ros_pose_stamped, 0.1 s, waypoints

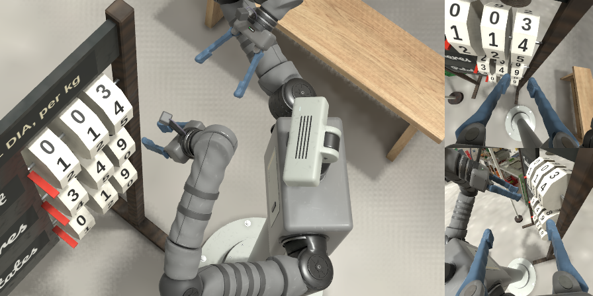R 262 -205 1428, 60 60 -53, 66 -74 -10, 124. L 418 -61 1389, 52 -44 -74, -65 -76 0, 41. Camera 416 667 3048, -9 -38 -92, -100 3 8
right_pose: {position: {x: 0.2622, y: -0.2054, z: 1.4280}, orientation: {x: -0.825, y: -0.287, z: -0.438, w: 0.213}}
right_gripper: {position: 0.1240}
left_pose: {position: {x: 0.4184, y: -0.0613, z: 1.3887}, orientation: {x: 0.874, y: -0.323, z: 0.341, w: 0.124}}
left_gripper: {position: 0.0415}

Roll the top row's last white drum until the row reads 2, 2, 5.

right_pose: {position: {x: 0.2623, y: -0.2055, z: 1.4279}, orientation: {x: -0.825, y: -0.287, z: -0.438, w: 0.212}}
left_pose: {position: {x: 0.4060, y: -0.0522, z: 1.3884}, orientation: {x: 0.876, y: -0.322, z: 0.337, w: 0.126}}
left_gripper: {position: 0.1018}
